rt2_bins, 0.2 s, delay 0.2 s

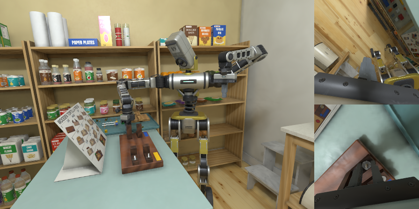R 387 -385 60, 0 0 -100, -100 8 0, 23. L 380 200 288, 0 0 -100, -48 -88 0, 0. Base. Camera 1345 5 439, -96 -19 -20, -19 98 -4

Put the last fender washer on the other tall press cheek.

0 128 128 128 128 128 128 177 128 128 128 128 128 128 255 128 128 128
